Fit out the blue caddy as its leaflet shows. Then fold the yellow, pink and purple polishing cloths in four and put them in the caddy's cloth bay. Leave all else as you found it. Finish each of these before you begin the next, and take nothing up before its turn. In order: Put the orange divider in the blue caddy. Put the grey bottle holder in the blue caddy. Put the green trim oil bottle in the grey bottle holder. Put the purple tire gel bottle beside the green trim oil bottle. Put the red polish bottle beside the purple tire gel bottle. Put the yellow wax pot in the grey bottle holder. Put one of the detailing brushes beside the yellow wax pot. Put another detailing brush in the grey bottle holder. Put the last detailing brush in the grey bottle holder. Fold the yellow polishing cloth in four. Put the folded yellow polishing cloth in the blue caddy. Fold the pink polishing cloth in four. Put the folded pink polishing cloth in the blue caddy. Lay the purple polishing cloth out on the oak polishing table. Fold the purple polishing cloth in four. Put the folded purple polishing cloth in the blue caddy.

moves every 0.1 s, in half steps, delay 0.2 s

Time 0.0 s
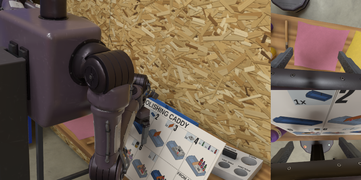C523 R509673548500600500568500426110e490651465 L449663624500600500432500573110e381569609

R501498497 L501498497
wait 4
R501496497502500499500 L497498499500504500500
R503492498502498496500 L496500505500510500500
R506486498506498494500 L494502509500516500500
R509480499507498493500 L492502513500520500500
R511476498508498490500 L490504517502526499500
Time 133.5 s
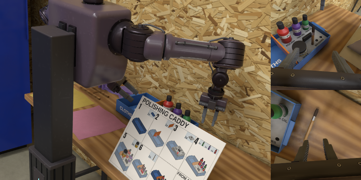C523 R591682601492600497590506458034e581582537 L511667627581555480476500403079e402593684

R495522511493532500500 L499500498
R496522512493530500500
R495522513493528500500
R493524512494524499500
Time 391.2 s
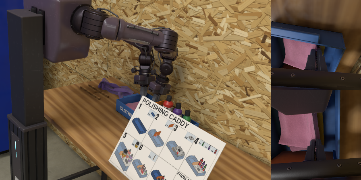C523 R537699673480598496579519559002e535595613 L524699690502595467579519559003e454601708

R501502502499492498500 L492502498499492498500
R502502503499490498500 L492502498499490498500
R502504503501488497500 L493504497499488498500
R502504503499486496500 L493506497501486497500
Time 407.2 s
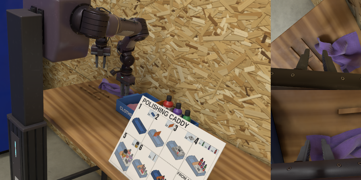C523 R498707715500600500434500575026e507596653 L460679752500600507600500496030e393580752

R499506496
R502504496
hold
hold
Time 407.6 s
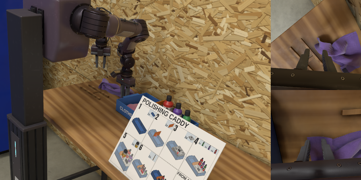C523 R499709715500600500433500574026e507597653 L460679752500600507600500496030e393580752

hold
R499500496
R499502496
R499504496
R498504497
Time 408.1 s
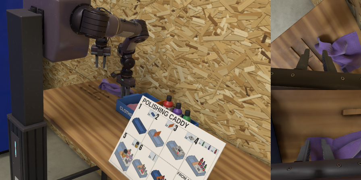C523 R499710714500600500433500574026e506597653 L460679752500600507600500496030e393580752

R498504497
hold
R499504496500500500495
hold
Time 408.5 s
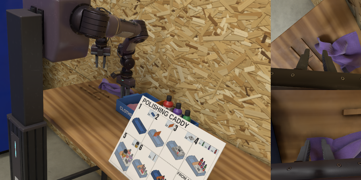C523 R499710714500600500433500575026e506597653 L460679752500600507600500496030e393580752

R499504496500500500495
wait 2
R499502496
R499502496500500500495
hold
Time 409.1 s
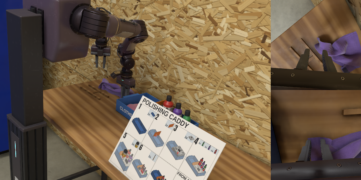C523 R499710715500600500433500575022e506597653 L460679752500600507600500496030e393580752

R499504496
hold
R499504496500500500495
R499502496
hold
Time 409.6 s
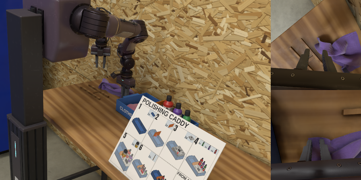C523 R499710715500600500433500575013e506598653 L460679751500600507600500496030e393580752

R499504496
R499504496500500500496
hold
R498502494
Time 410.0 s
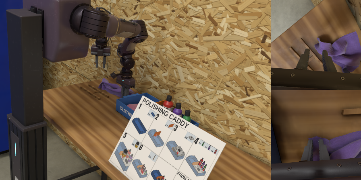C523 R499710715500600500433500575008e506598654 L460679752500600507600500496030e393580752

hold
R499504496500500500497
hold
R498502494500500500506
hold
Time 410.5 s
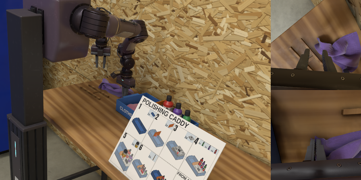C523 R499710715500600500433500575001e506598654 L460679752500600507600500496030e393580752

hold
R499504496
hold
R500502493500500500495
hold
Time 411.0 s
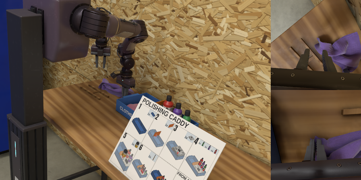C523 R499710715500600500433500575004e506598654 L460679752500600507600500496030e393580752

R499504496
hold
hold
R499502496
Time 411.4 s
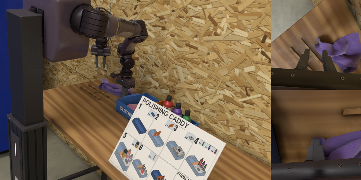C523 R499710715500600500433500575000e506598653 L460679752500600507600500496030e393580752

hold
hold
hold
R499504496
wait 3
R499502496
R498498494
R500496493
R500492493500498500500
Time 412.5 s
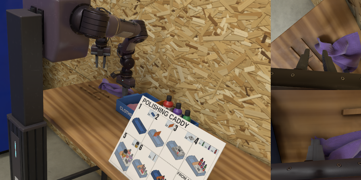C523 R499710715500600500433500575000e506597653 L460679752500600507600500496030e393580752

R498486494
R497482495501498502500
R497480492501496502500
R499480491500496500500
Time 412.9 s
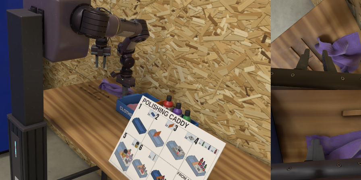C523 R498708714499600500432500574000e508596653 L460679752500600507600500496030e393580752

R497482492
R497486495500498500500
hold
hold
